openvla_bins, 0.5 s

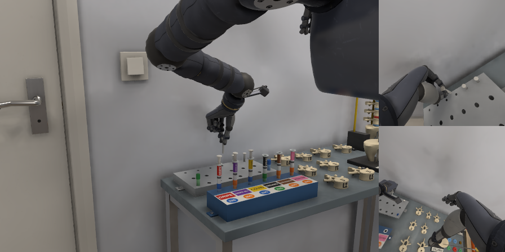R 374 -289 984, 1 98 21, -31 -19 93, 96, tips 15 -12 123, 21 106 124, 4 106 125, -13 107 122, -28 104 102. L 110 45 1093, -1 97 26, 46 24 -85, 0, tips 15 -38 125, 16 -56 126, 6 -44 67, -10 -41 59, -22 -40 54. Camera 367, -2 -98 -21

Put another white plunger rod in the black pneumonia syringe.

128 128 128 128 128 128 255 128 128 128 128 128 128 128 128 128 128 128 128 128 128 128 157 92 63 128 128 128 1 128 128 128 128 128 128 128 128 128 128 128 128 128 128 128
